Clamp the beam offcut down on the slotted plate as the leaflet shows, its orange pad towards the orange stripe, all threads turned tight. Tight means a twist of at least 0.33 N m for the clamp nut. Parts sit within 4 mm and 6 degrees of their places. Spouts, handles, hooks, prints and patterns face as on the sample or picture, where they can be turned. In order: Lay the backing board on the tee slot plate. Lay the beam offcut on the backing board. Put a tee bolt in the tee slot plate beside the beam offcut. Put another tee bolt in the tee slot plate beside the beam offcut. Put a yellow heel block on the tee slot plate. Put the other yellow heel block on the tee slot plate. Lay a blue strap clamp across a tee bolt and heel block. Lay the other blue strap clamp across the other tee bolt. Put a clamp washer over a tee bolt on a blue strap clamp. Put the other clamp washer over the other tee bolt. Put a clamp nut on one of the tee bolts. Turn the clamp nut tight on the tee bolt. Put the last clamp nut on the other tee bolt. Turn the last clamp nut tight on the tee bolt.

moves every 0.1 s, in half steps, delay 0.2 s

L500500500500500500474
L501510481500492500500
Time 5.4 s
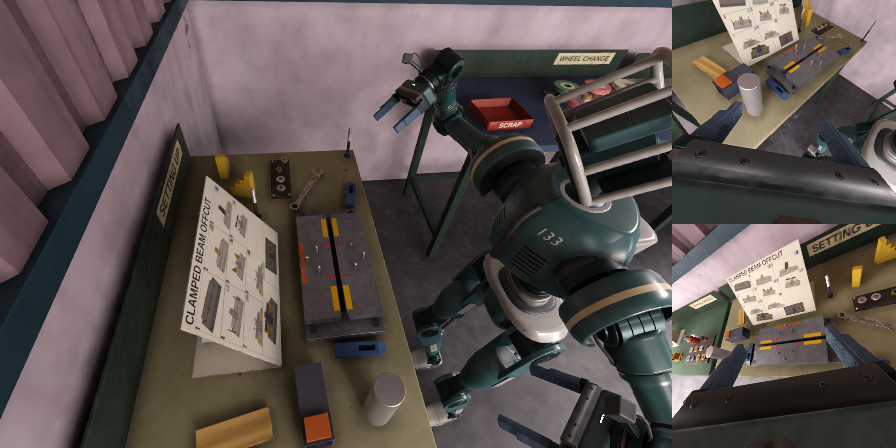C548 R538624451430557457468528590110e602654510 L585649292440558555571507570110e665676258

L503528455500480500500
L503544432501472497500
L506552419501466497500
L505558415500464496500
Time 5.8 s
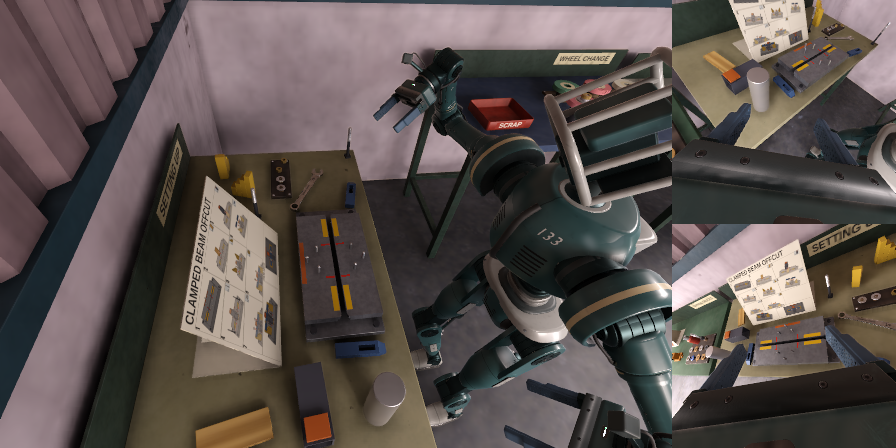C548 R538624451430557457468528590110e602654510 L585653286435558549564507576084e667679261

L503564414500464496500
L501564419500466496500
L501562427499468494500
L500544450500478496500e518506520
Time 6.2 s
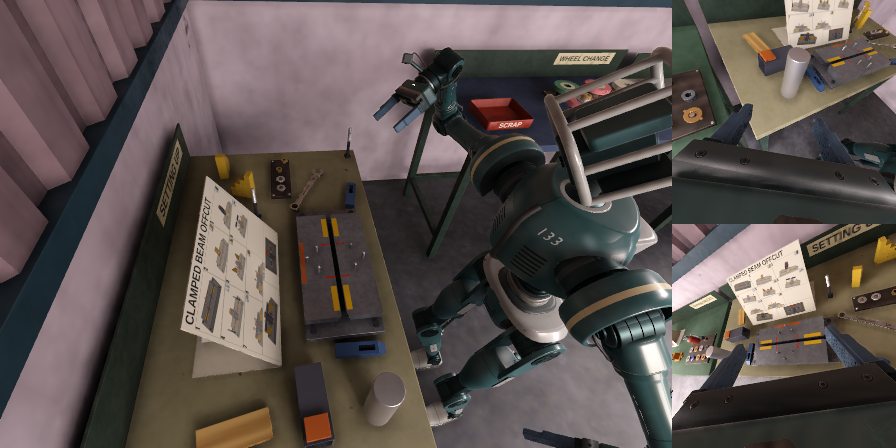C548 R538624451430557457468528590110e602654510 L586666267426559532542505590084e672688270

L499520478499490498500
hold
hold
hold
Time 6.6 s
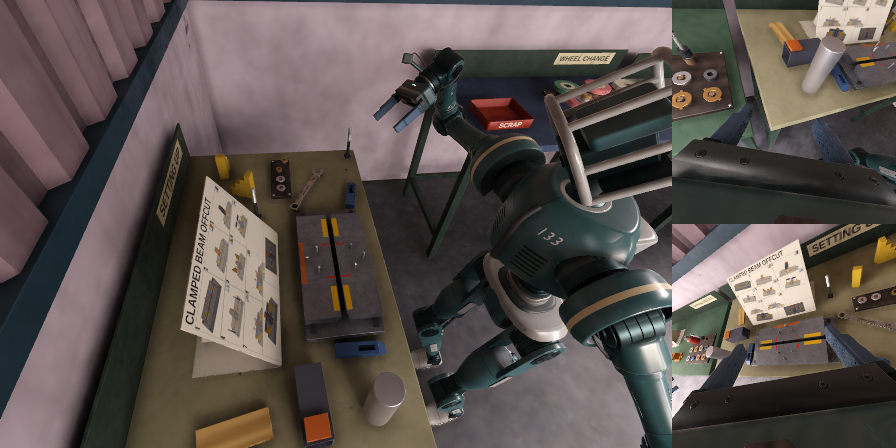C548 R538624451430557457468528590110e602654510 L586673258424561522530504595084e676690275

hold
B501501499
B505505493
B513511482
B521519470
B529525460
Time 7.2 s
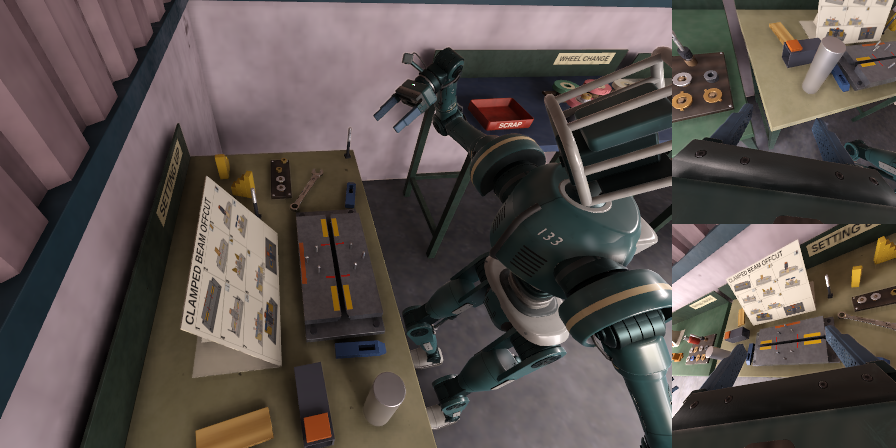C548 R538624451430557458468528591110e603654509 L585673258424561522531505595084e675690274

B534529453
B536530450
B535530451
B533528454
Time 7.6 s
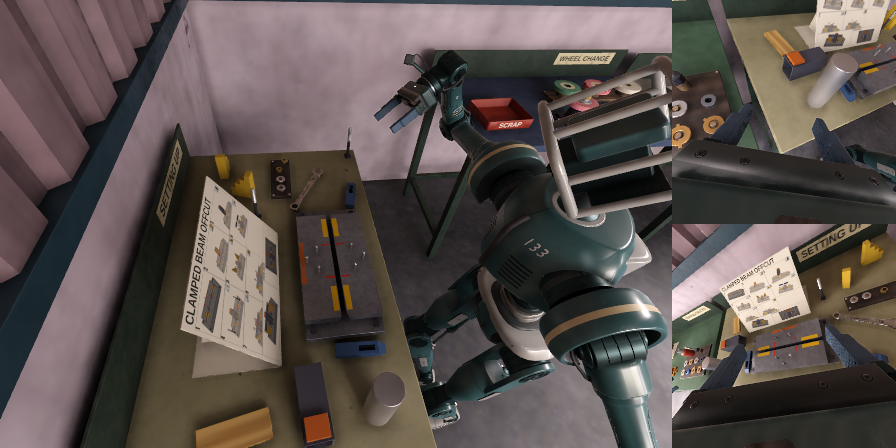C548 R537624451426557464477528593110e607654501 L566673254426561529540505592084e653690259

B528524461
B521518470
B512511482
hold
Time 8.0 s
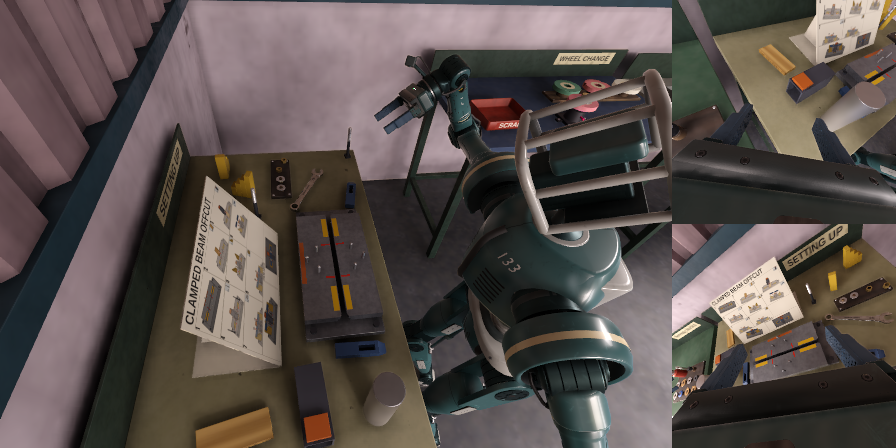C548 R535624450422557475490528595110e612654491 L536673252432561539553504585084e624690245

hold
L503498501
hold
hold
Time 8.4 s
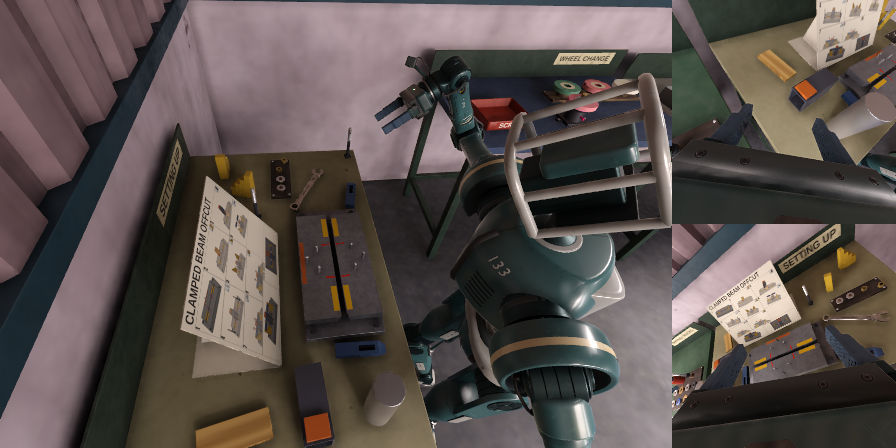C548 R535624450421557479495528596110e613654488 L526673252433561542556504582084e617690242

hold
hold
L466508509499494498500
L432516517498488496500
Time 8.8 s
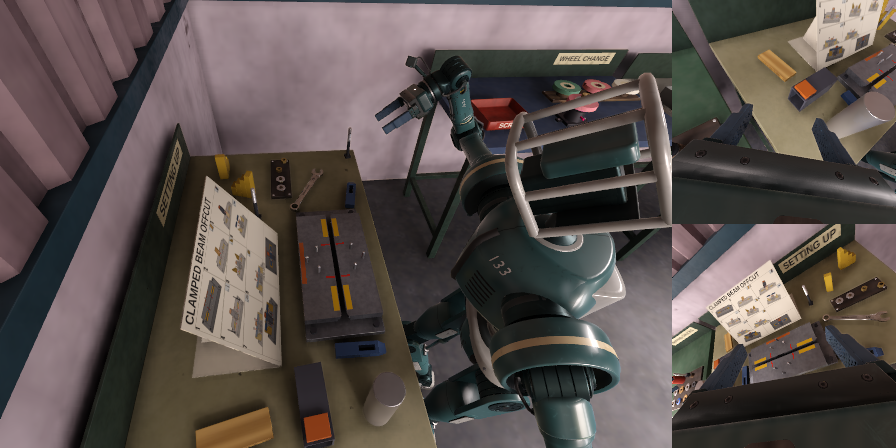C548 R535624450421557479495528596110e613654488 L527673252433561542556505583084e617690242

L410520523497484495500
L403524524498480492500
L400524526497474490500
L403526526496472489500
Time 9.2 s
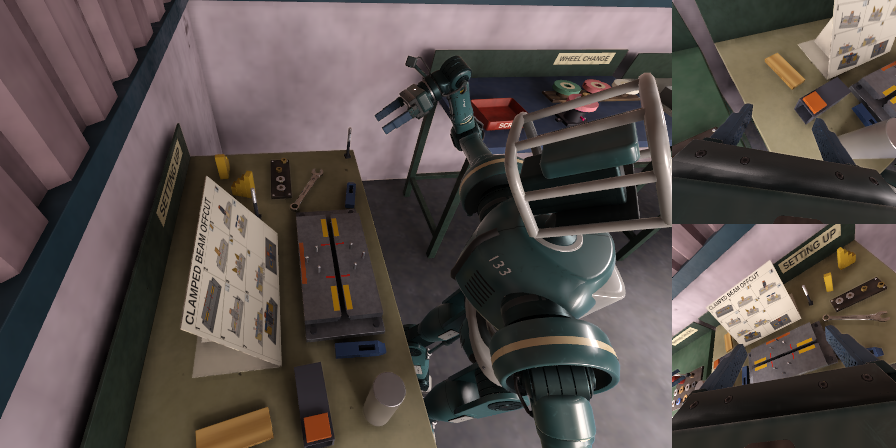C548 R535624450421557479495528596110e613654488 L515676255432564537550504586084e612687238

L411526529495470487500
L423524526496470484500
L444518519497472486500e433398466
L461514512498476488500e445418480
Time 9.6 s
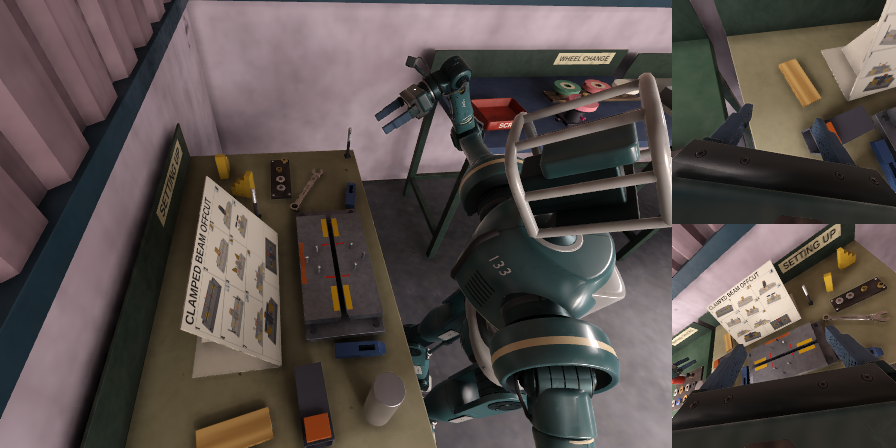C548 R535624450421557479495528596110e613654488 L492682262433572520531503595084e597674229

L471514509498478488500e445472500
L465518515498476488500e429540528
L457522526499474487500e412566548
L448530538499470487500e405558559
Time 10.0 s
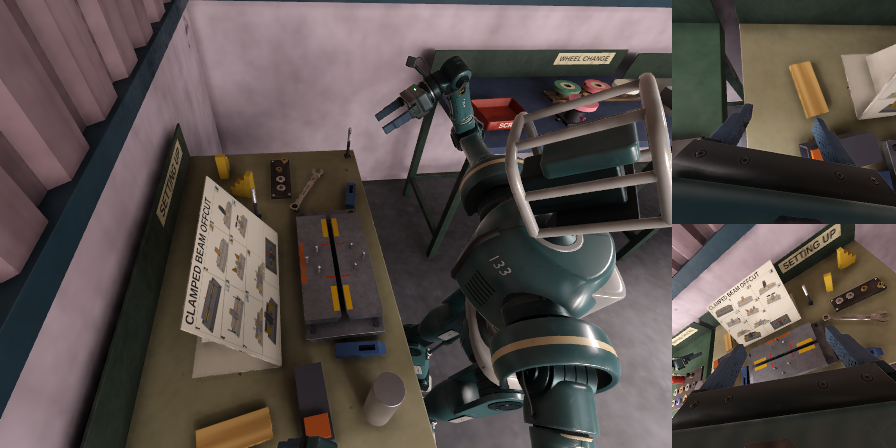C548 R535624450421557479495528596110e613654488 L484686264438578506513502599084e583660225

L443536545500466488500e408552569
L441544555502466495500
L444554560501470502500
L446562560499472507500
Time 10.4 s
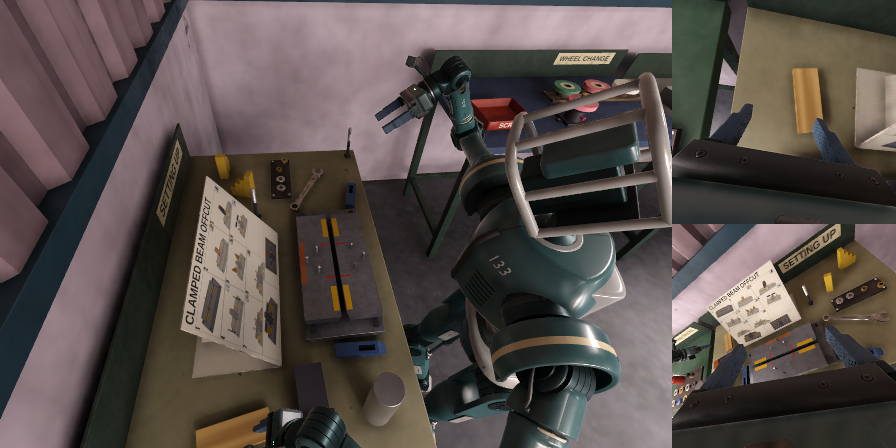C548 R535624450421557479495528596110e613654488 L472693273446584494490501599084e564672237

L448568554499476510500
L457566542499482507500
L469560522500490504500e485510527
L483540507499496503500e491498505
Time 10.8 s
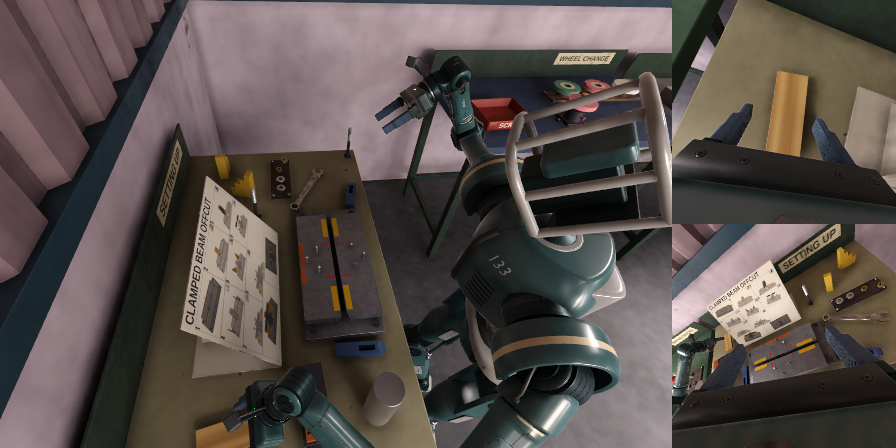C548 R535624450421557479495528596110e613654488 L461707285445582483471501596084e552682253

L495518498e499498498
Le502500499
hold
hold
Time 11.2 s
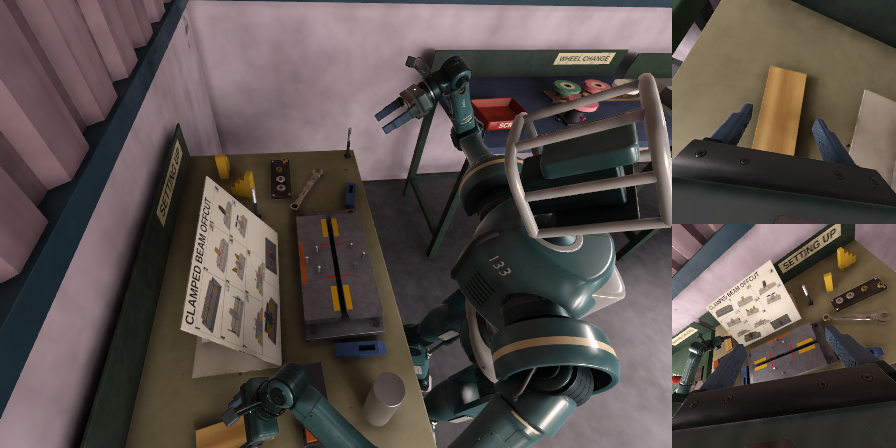C548 R535624450421557479495528596110e613654488 L458714287444581480468501595084e549683257

L496512497
L493530492501498502500
L491540491
L492536493
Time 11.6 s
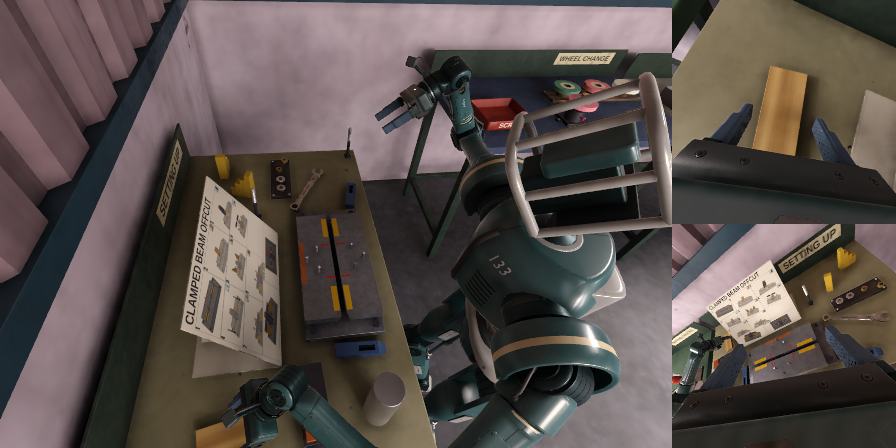C548 R535624450421557479495528596110e613654488 L457715287444581481468501595084e549683257

L494522497
hold
hold
L501500502500500500460
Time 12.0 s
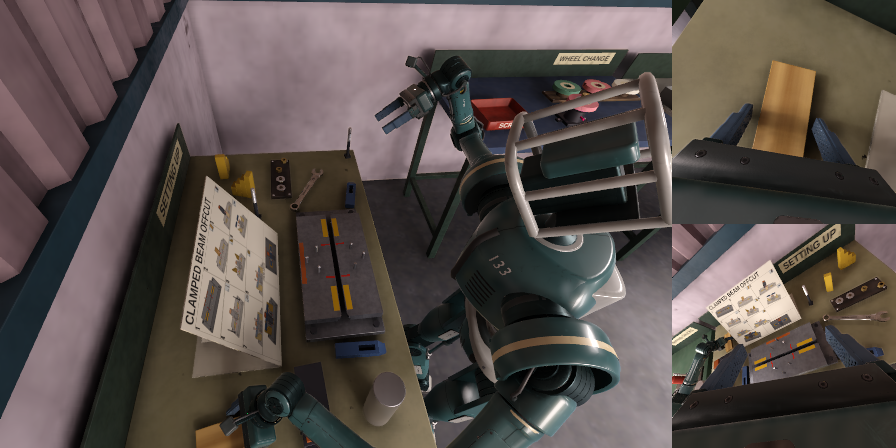C548 R535624450421557479495528596110e613654488 L455722285444581480467500594084e550685258

L500500500502500499460
L500500500502500499460
L500500500500500500500
L500500500
hold
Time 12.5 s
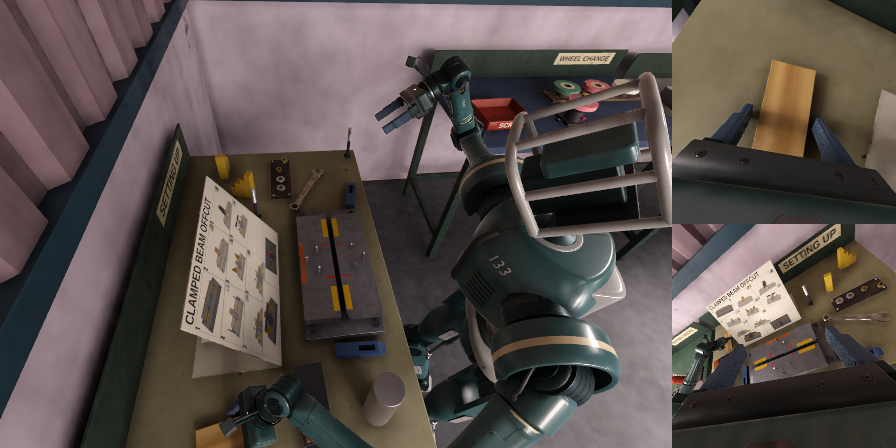C548 R535624450421557479495528596110e613654488 L456722285444581481467499594084e550685258

L500500500500500500460
L500500500500500500460
L500500500500500500490
L500500500500500500490
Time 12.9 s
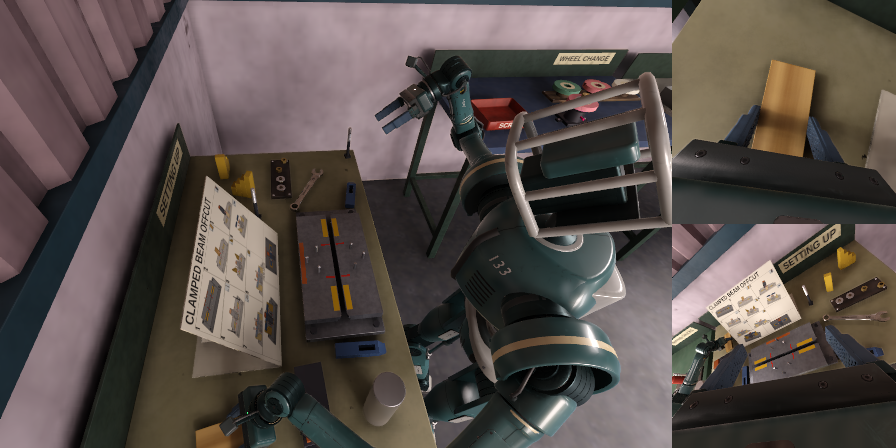C548 R535624450421557479495528596110e613654488 L456722285444581481467500594064e550685258

L500500500500500500490
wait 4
L502476504
L509450509500498500500
L525430525501496497500e485474490
L543422540502494495500e479468491
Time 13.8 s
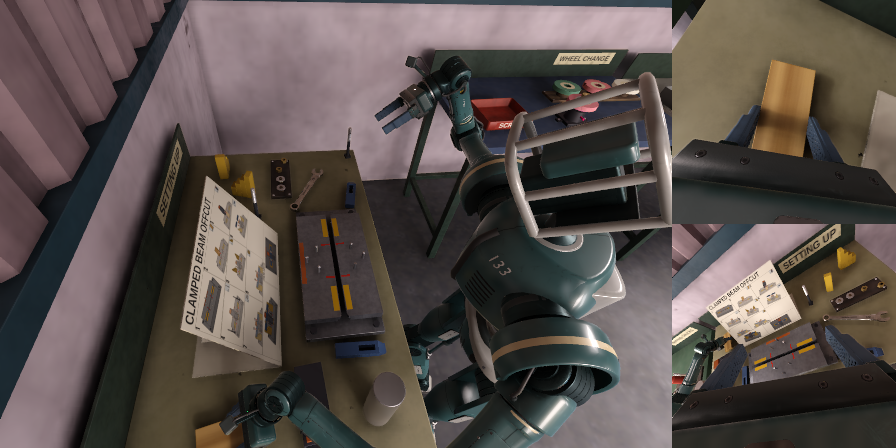C548 R535624450421557479495528596110e613654488 L456721285444581481467500594063e550685257

L552418549502492492500e474462494
L556420551502492492500e468450495
L556422551502492492500e466440496
L556422551502492492500e463434500
